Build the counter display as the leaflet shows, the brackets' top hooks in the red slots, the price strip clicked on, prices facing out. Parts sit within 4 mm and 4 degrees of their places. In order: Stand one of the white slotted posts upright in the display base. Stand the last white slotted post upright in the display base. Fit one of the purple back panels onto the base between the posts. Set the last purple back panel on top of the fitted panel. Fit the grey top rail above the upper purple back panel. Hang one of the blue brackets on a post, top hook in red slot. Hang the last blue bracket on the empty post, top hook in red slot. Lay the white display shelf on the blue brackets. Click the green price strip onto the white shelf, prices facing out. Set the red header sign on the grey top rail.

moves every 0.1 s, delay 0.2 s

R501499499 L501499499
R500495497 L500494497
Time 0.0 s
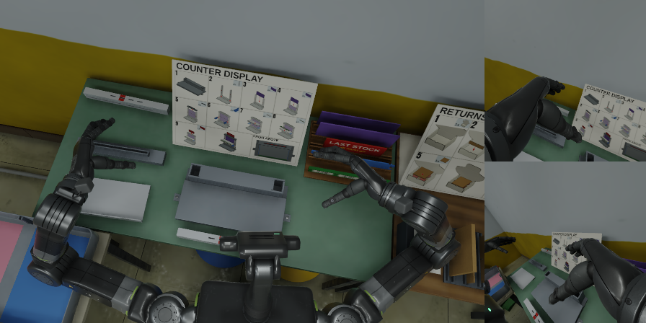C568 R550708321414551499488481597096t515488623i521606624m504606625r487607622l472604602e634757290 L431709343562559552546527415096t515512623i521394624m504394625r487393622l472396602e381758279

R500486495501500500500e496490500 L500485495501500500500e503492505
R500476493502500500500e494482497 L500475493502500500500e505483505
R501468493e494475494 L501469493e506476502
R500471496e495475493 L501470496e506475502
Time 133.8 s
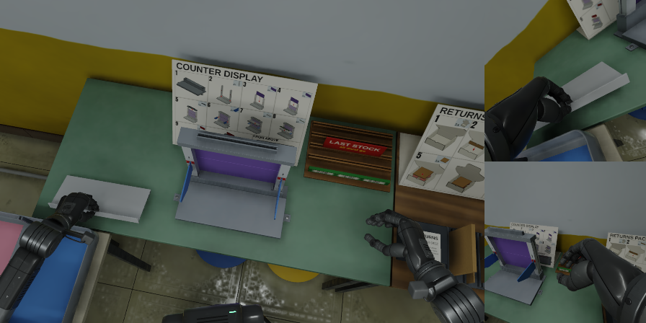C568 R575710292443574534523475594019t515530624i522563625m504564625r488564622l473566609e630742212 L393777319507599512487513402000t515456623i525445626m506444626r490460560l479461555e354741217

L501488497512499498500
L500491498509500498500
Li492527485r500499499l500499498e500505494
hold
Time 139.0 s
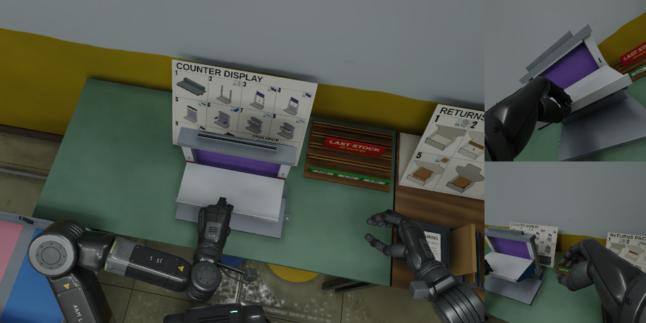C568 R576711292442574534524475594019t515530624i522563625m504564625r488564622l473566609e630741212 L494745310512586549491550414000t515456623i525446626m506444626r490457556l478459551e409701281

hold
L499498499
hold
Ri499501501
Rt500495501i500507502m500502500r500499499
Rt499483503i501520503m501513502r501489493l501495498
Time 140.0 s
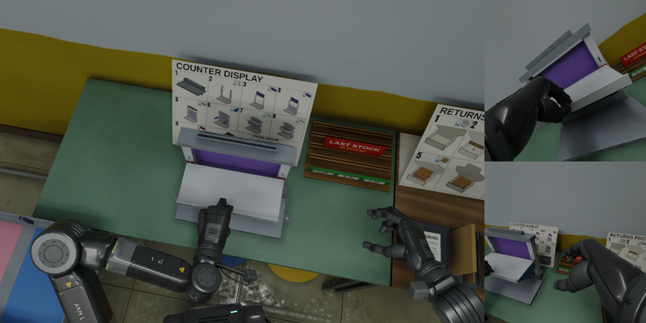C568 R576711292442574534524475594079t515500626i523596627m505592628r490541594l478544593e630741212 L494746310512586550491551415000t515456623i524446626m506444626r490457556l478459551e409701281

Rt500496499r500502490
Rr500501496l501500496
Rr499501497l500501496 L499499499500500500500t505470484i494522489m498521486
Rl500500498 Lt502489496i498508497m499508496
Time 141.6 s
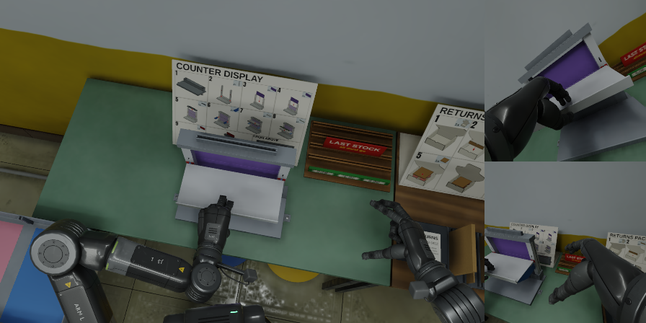C568 R576711292442574534524475594096t515488623i524606624m506606626r490540566l479539560e630741212 L494746310512586550491551415020t515470624i524436625m506436625r490461564l479461557e409701281

hold
R499499500t500503501i500495501m500497500 L499497499r500499501l501500502
R501503506499501498500t500508501i500489501m500492499 L499489499r500499501e499493495
R503508513499501497500t500512501i500486501m500489500 L498479499e496489491
R504516519499501495500t500512500i500488500m500488500 L495470500500501499500e489489487
R505524523499501494500t500511500i500489500m500488500 L488466501499501498500
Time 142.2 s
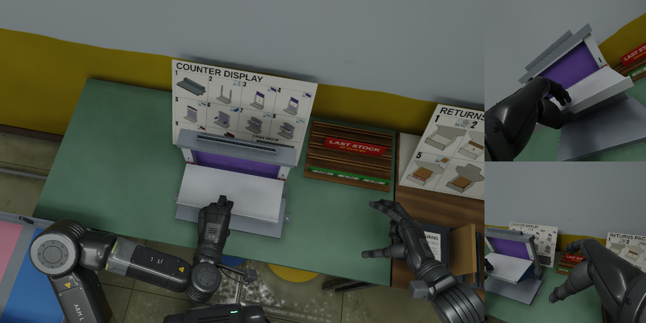C568 R576712293444576534524476594089t515494624i524597626m506600625r490540566l479539560e630741213 L494743310512586550491551415019t515470624i524437625m506436625r490460566l479461559e409699279

R505532527498502493500t500512500i500489500m500488500 L472469503497503495500
R507536530498502492500t500514500i500489500m500488500 L455476506495504492500
R506539532498502492500t500512500i500488500m500488500 L443483508493505489500e429533464
R506539532499502492500t500510500i500488500m500488500 L441487508493505489500e433536457
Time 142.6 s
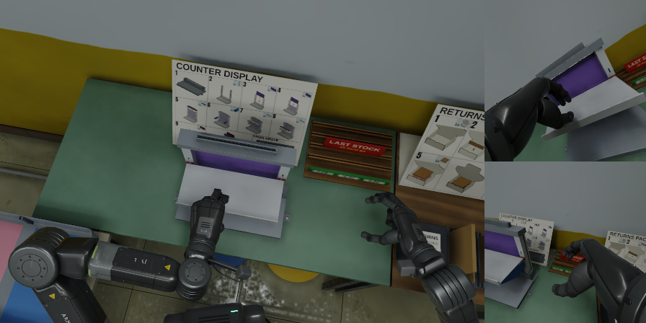C568 R580723304451581533524476594058t515510625i524581626m506585625r490540566l479539560e630741214 L487731311517586547491549413019t515470624i524437625m506436625r490460566l479461559e392701271

R507539531499502492500t500509500i500494500m500488500 L441489508493505489500e445538455
R509540531499503492500t500508500i500495500m500495500 L441491509494505490500e453537452
R508539533498503491500t500503500m500496500 L440493509494505490500
R506538533498502491500t500499500i500498500m500499500 L440495509493505489500
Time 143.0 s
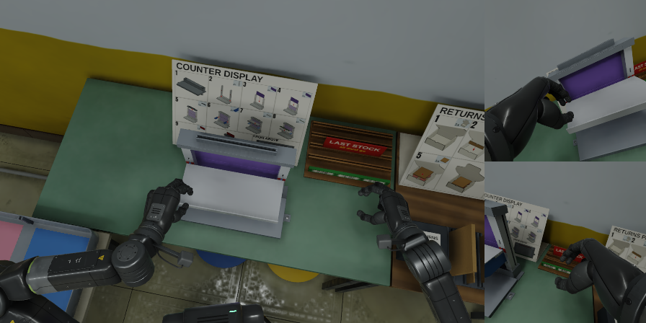C568 R583740317461587532523476594031t515523625i524569626m506569626r490540566l479539560e630740217 L463726315534587537492541409019t515470624i524437625m506436625r490460566l479461559e368717253

R506538534499502492500t501509497i499494498m500493498r500500499l500500499 L439497509493505489500
R507538534499502492500t500502500i500499500m500499500r500501500l500501500 L440499509494505490500
R507536535499502492500t500507499i500497499m500497499l500500499 L441501508494505490500
R507534534499502492500t501514496i499494498m500494497r500500498l500500498 L444505508494505490500
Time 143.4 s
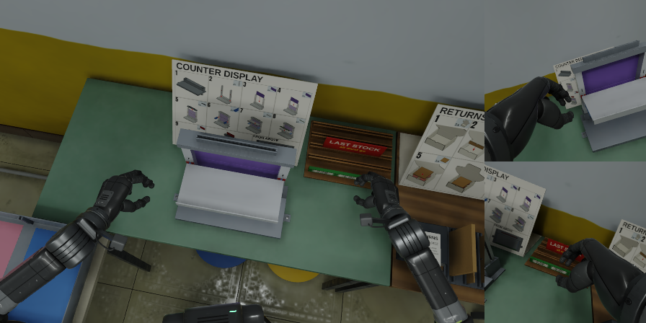C568 R587757332473591530522476594020t516529623i523564625m506565624r490540565l479539559e629739227 L439725319549583525491534406019t515470624i524437625m506436625r490460566l479461559e358729236

R506529531499502493500t499498500i500502500m500501500r500500501l501500500 L450509507494505491500
R505523527499502494500t499493502m500504502r500500501l500500501 L460513506495504493500
R504516521499502496500 L473515504496503494500
R503511515500502497500 L483514502497502496500
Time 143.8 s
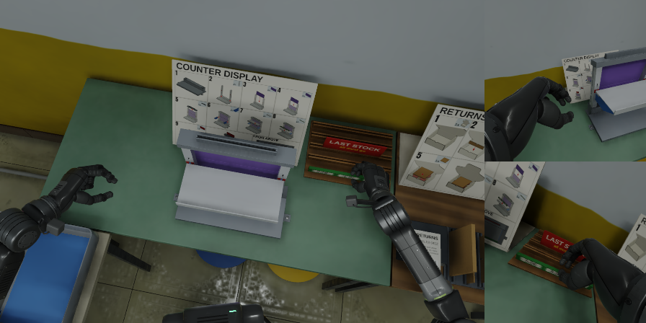C568 R589770344482594528522476595010t516537622i523561624m506561623r490540565l479539558e627740236 L419727322560578516489528405019t515470624i524437625m506436625r490460566l479461559e356734230

R502505507500501498500 L492508500
hold
R500498499
L501499499
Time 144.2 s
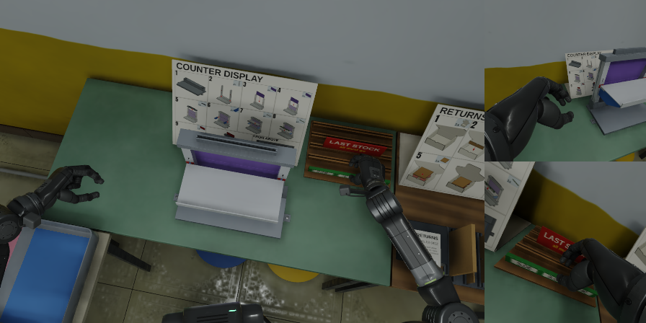C568 R591776351487595527522476595024t515527625i524566625m506566625r490541566l478539560e625741242 L411732323565575510487524404019t515470624i524437625m506436625r490460566l479461559e355737227

hold
hold
L501499499
R499498500 L502500499
hold
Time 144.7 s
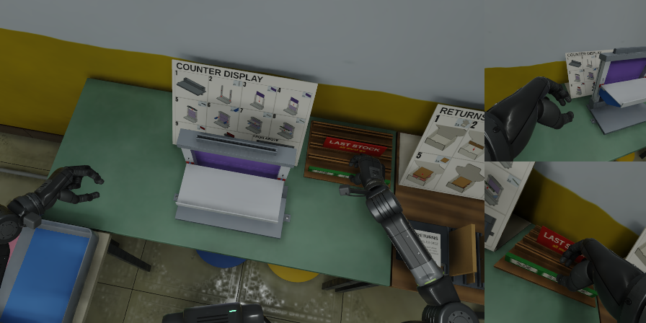C568 R591776351487595527523476594024t515527625i524566625m506566625r490541566l478539560e625741243 L411732323565575510487524404019t515470624i524437625m506436625r490460566l479461559e355737227

hold
hold
R501506498
R501514498
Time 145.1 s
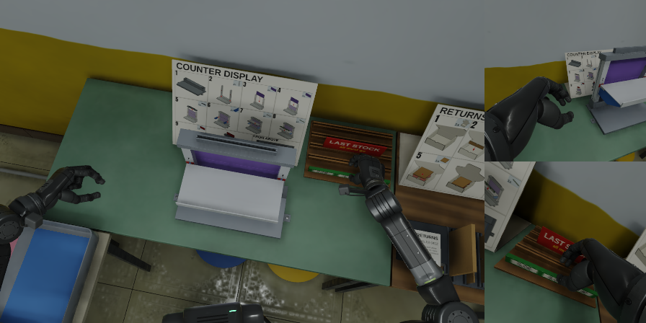C568 R590775351487595527523476594024t515527625i524566625m506566625r490541566l478539560e625740243 L412733323565575510487524404019t515470624i524437625m506436625r490460566l479461559e355737228

R501520498500500499500
R500520499
R500517499e500500500
R500513499
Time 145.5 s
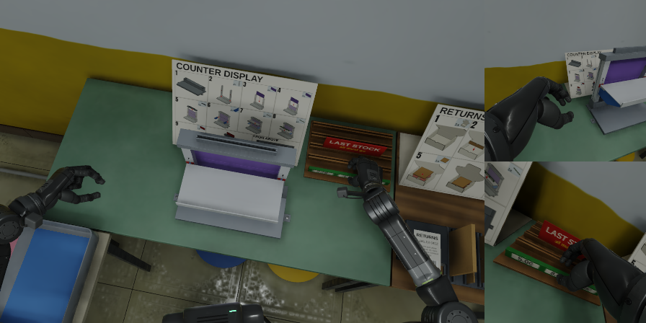C568 R591783351488596527522476594024t515527625i524566625m506566625r490541566l478539560e625742242 L411733323565575510487524404019t515470624i524437625m506436625r490460566l479461559e355737228

R500506499
hold
R500499499
hold
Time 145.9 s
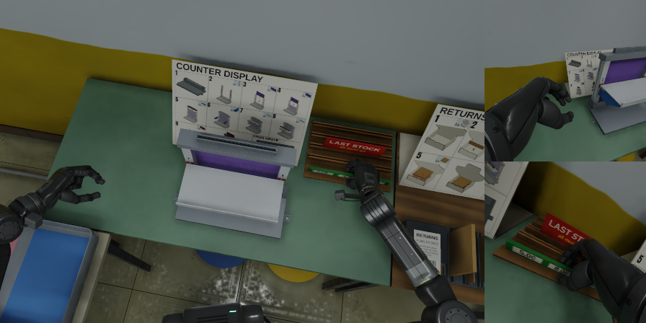C568 R591786351488595527522476594024t515527625i524566625m506566625r490541566l478539560e625742242 L412733323565575510487524404019t515470624i524437625m506436625r490460566l479461559e355736227

Rt500504500i500499501m500497500
Rt500506500i500496501m500495500
Rt500506500i500495500m500495500
Rt500505500i500493500m500495500
Rt500505500i500494500m500495500
Rt500505500i500494500m500494500
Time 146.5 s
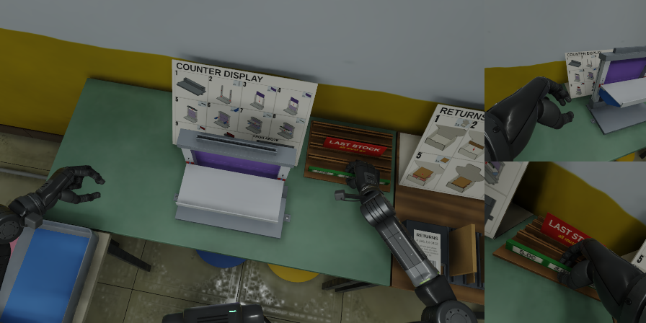C568 R591786351488596527522476594013t515533625i524562626m506561626r490541566l478539560e625742242 L411733323565575510487524404019t515470624i524437625m506436625r490460566l479461559e355736227

Rt500503500i500495500m500499500
Rt502518493i498490496m500492495r500500499l501500499
Rt505535482i496482491m499483490r500500497l501500497
Rt507545470i495476487m498478486
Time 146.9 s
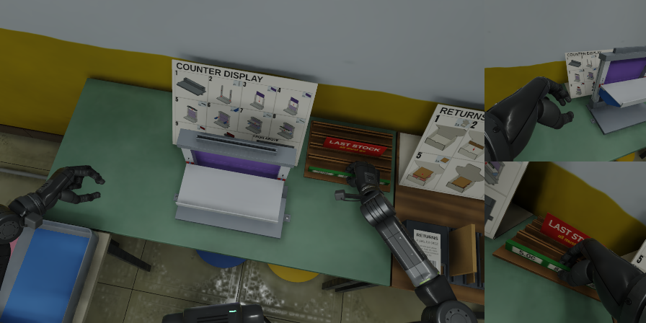C568 R591786351488595527522476594007t515536625i524558627m506558626r490541566l478539560e625742242 L411733323565575510487524404019t515470624i524437625m506436625r490460566l479461559e355736227

R500498499t507544471r500500497l501500497
R500492499i495475488m496477487r500500497
R500485499i496475487l500500498
R500480499r500500497l500500498
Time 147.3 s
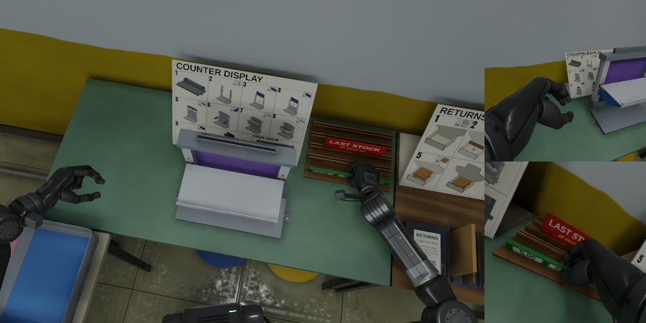C568 R591786350488596527522476594003t515539624i523557625m507557625r490540562l479539556e625742242 L411733323565575510487524404019t515470624i524437625m506436625r490460566l479461559e355736227

R500479499
R500476499m497476486r500501497l500501498
R500474499
R500476500
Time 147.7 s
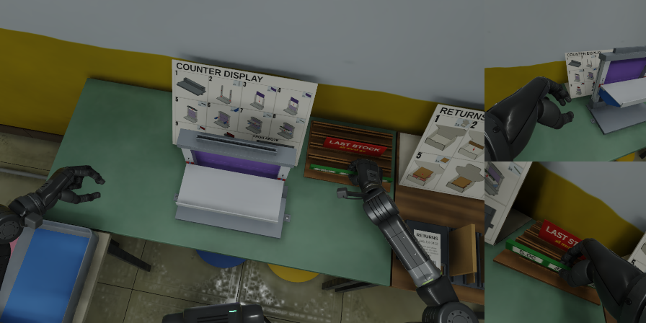C568 R591779350488596527522476594003t515539624i523557626m507557625r491540559l479539554e625740242 L411733323565575510487524404019t515470624i524437625m506436625r490460566l479461559e355736227

R500482499m498477486r499501498l500501499
R500489499
hold
Rt508543472r500501499l500501499
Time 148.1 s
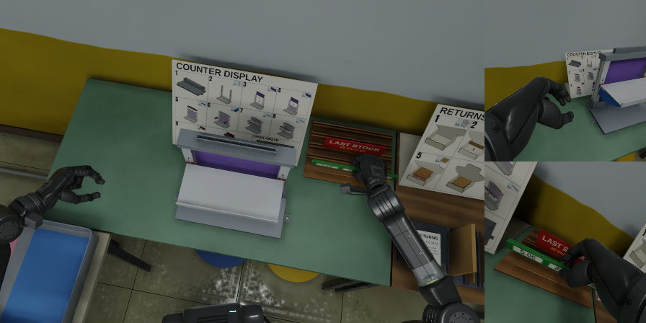C568 R591771350488595527522476594003t515539624i523557626m506557625r490541557l479540552e625739243 L411733323565575510487524404019t515470624i524437625m506436625r490460566l479461559e355736227

hold
R500497499
R499491494
R497484487
R494475479
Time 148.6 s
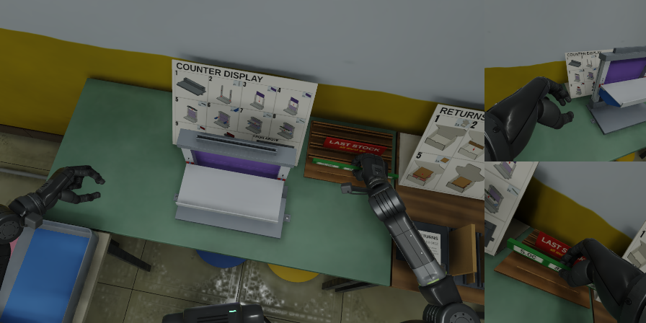C568 R591769350488596527522476594003t515539624i523557626m506557625r490543556l478542551e625739242 L412733323565575510487524404019t515470624i524437625m506436625r490460566l479461559e355736227

R492468474
R487464469
R483461466
R478460465499499500500
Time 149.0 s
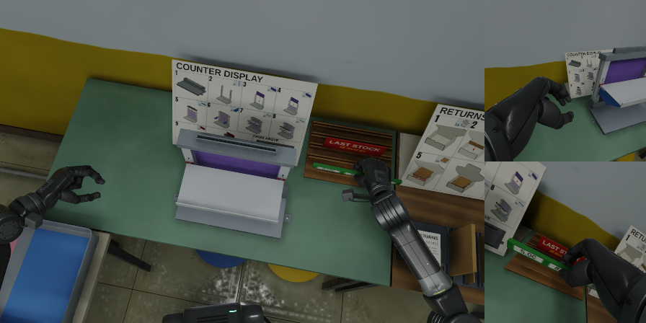C568 R588759342488595528522475594003t515539624i523557626m506557625r490543556l478542551e626738238 L412733323565575510487524404019t515470624i524437625m506436625r490460566l479461559e355736227

R475462465
R471465466e499488504
R467467467499500501500e496486509
R463470468e494483514 Le500499500
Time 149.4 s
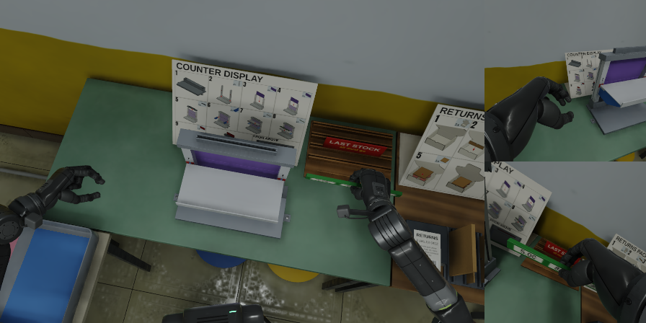C568 R577742326488596527522476595003t515539624i523557626m506557625r490543556l478542551e627734236 L411733323565575510487524404019t515470624i524437625m506436625r490460566l479461559e355736227

R459474469e491482520
R456477472499499500500e487478526
R454480474e484474528
R451482475
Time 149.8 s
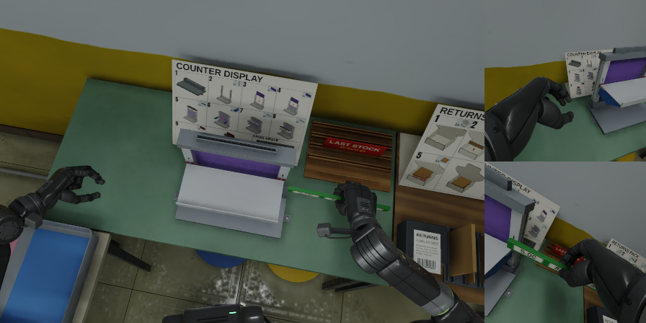C568 R563733315488596527522476595003t515539624i523557626m506557625r490543556l478542551e625729240 L411733323565575510487524404019t515470624i524437625m506436625r490460566l479461559e355736227

R449486477499500500500
R447491480
R446494483499499500500t507543473e464466534
R446497486e459467532
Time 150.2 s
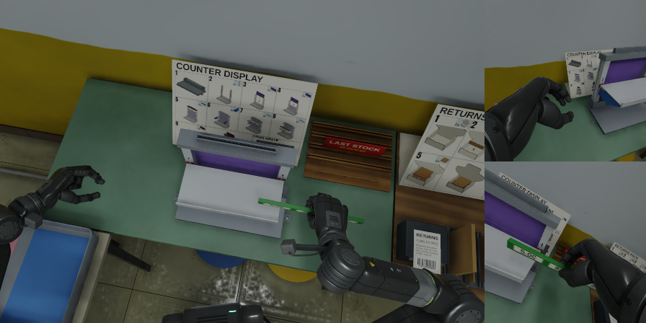C568 R540726304488596526522477595003t515539624i523557626m506557625r490543556l478542551e613714257 L411733323565575510487524404019t515470624i524437625m506436625r490460566l479461559e355737228

R445500489e456464526
R444505492499500501500e453465522
R448507496e453472520
R452512502e454483522
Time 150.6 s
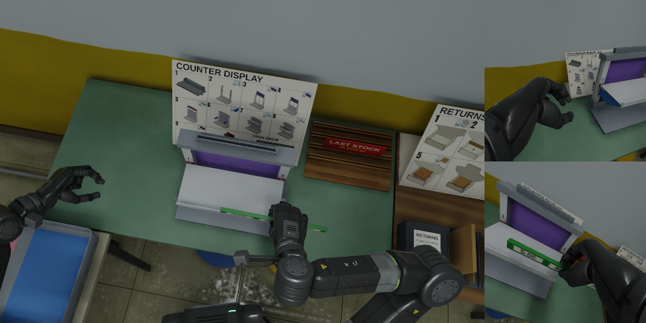C568 R520726300488596525521478595003t514539624i523557626m506557625r490543556l478542551e600703266 L411733323565575510487524404019t515470624i524437625m506436625r490460566l479461559e355737228

R455516509
R464520515499499500500
R476519519
R488516518
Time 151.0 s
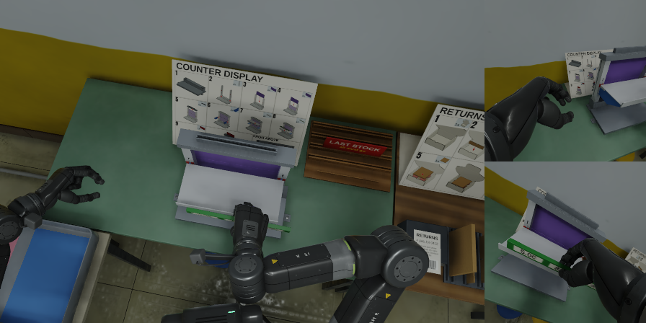C568 R498733304488596524521479595003t514539624i523557626m506557625r490543556l478542551e577695277 L411733323565575510487524404019t515470624i524437625m506436625r490460566l479461559e355736228

R496512514
R500506507
R501501502
hold
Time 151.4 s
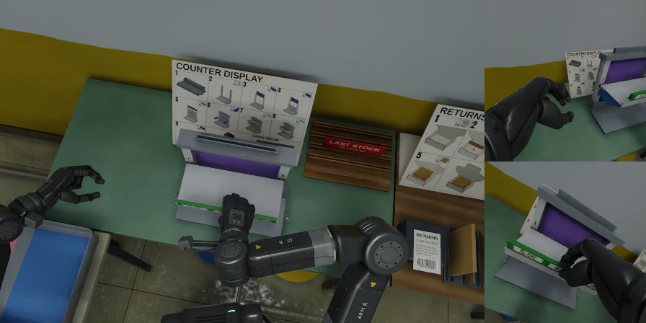C568 R494739310488596523521479596003t514539624i523557626m506557625r490543556l478542551e574699281 L411733323565575510487524404019t515470624i524437625m506436625r490460566l479461559e355736228

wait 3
R502499499
hold
R502499499
L501498499
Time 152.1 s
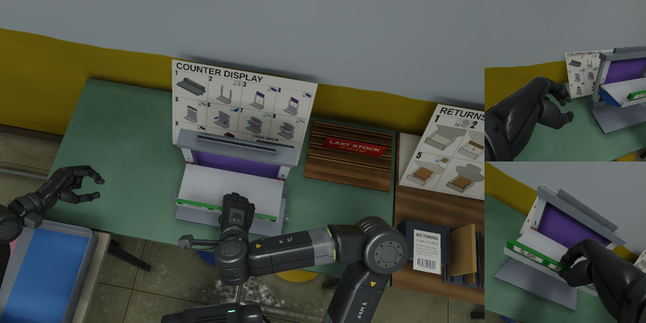C568 R494739310488596524521479596003t514539624i523557626m506557625r490543556l478542551e574699281 L411733323565575510487524404019t515470624i524437625m506436625r490460566l479461559e355736228

hold
hold
R500502499
R499506500500500501500
R499508500
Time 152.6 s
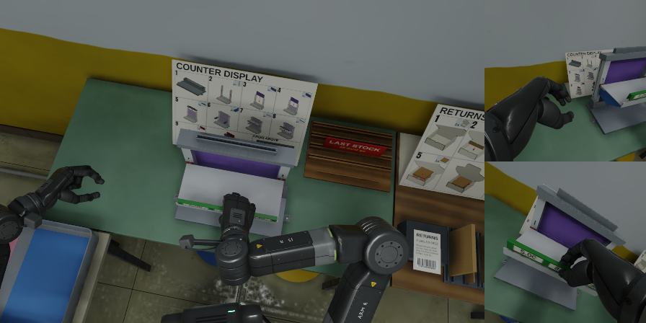C568 R494739310488596524521479596003t514539624i523557626m506557625r490543556l478542551e574699281 L411733323565575510487524404019t515470624i524437625m506436625r490460566l479461559e355736228

R500507500
R501505499
R501505499
R501505499
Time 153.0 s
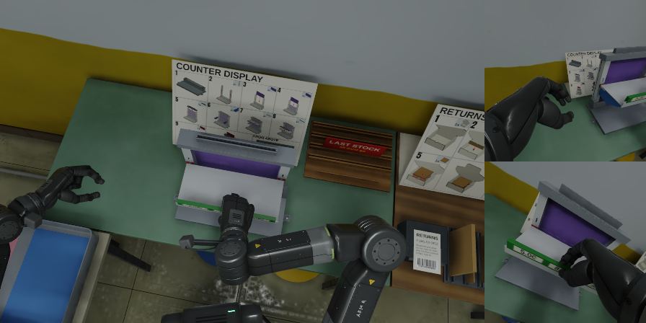C568 R494743310487596524521479596003t514539624i523557626m506557625r490543556l478542551e574701282 L411733323565575510487524404019t515470624i524437625m506436625r490460566l479461559e355736228

R501505499
R501503499
hold
hold
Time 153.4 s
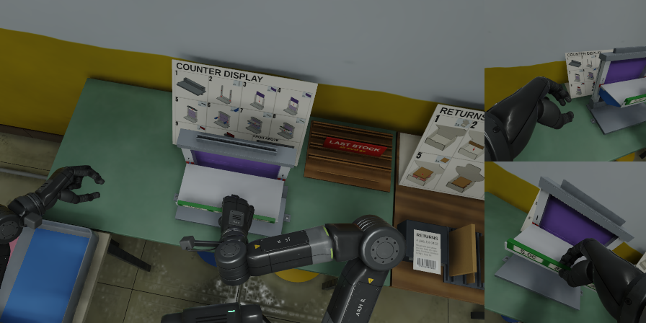C568 R494745310487596524521479596003t514539624i523557626m506557625r490543556l478542551e574701283 L411733323565575510487524404019t515470624i524437625m506436625r490460566l479461559e355736228

R501504499e499498499
R501509499t506542474e499501501
R502512500
R502516500
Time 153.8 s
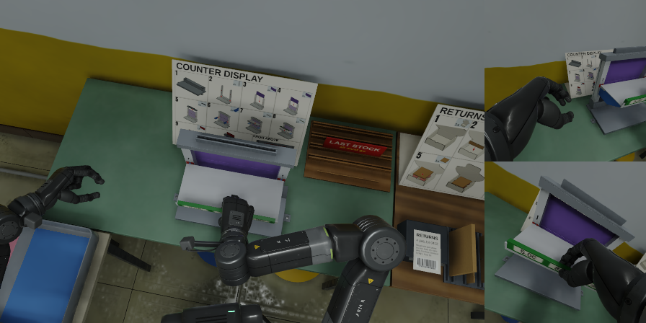C568 R494745310487596525521479595003t514539624i523557626m506557625r490543556l478542551e574701283 L411733323565575510487524404019t515470624i524437625m506436625r490460566l479461559e355736228

Rt508544472
hold
R502508501
R502501501
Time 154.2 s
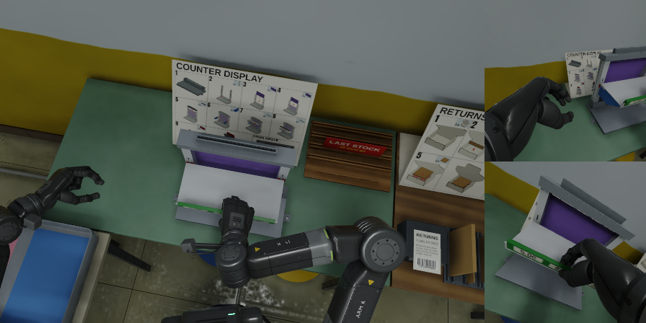C568 R494746310486596525521478595003t514539624i523556625m506556624r490543556l478542551e574702283 L411733323565575510487524404019t515470624i524437625m506436625r490460566l479461559e355736228

R501496501
R501492500
R501492499
hold
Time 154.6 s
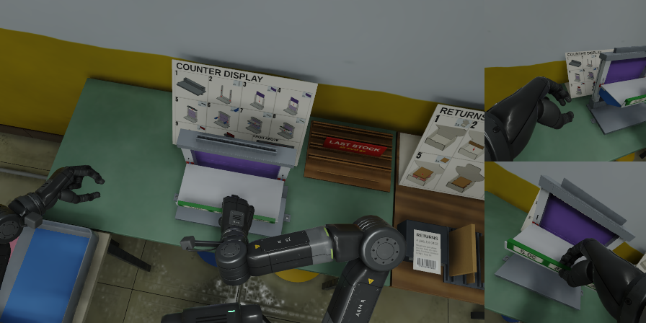C568 R494745311487596523521480596003t514539624i523556625m506557625r490543556l478542551e574701283 L411733324565575510487524404019t515470624i524437625m506436625r490460566l479461559e355737228

hold
hold
hold
R502500500
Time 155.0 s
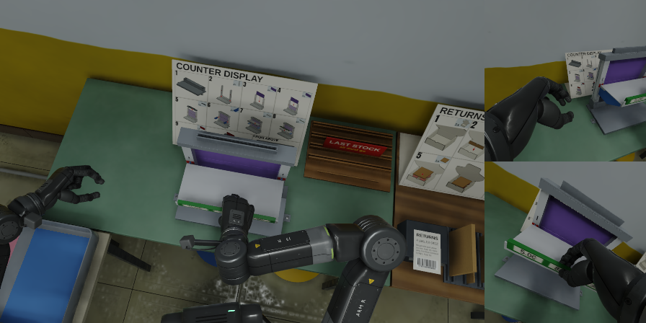C568 R494744311487596523521480596003t514539624i523557626m506557625r490543556l478542551e574701282 L411733323565575510487524404019t515470624i524437625m506436625r490460566l479461559e355737228

R502501501
R502501501
hold
hold
hold
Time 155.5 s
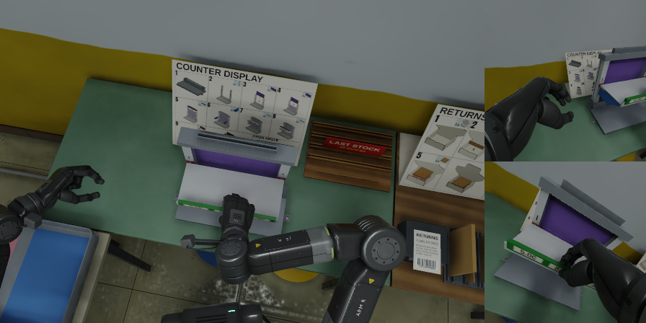C568 R494744311487596523521480596003t514539624i523557626m506557625r490543556l478542551e574701283 L411733323565575510487524404019t515470624i524437625m506436625r490460566l479461559e355736228

Rt503524489i498487495m500488494
Rt500499500i500499500m500499500
Ri500501500m499501500
Rt500499500i500502500m499502500
Rt500500499m500502499
Rt500499500i500503500m500502500
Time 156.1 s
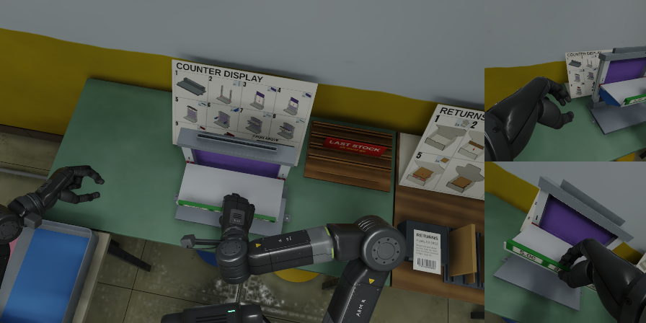C568 R494744311487596524521479596008t514535624i523559626m505559626r490543556l478542551e574701283 L411733323565575510487524404019t515470624i524437625m506436625r490460566l479461559e355736228

Rt500492500i500508500m500508500r500500503l500499503
Rt501490500i500507500m500507500r500499504
Rr500498507l501498506
Rt500498500l500499503
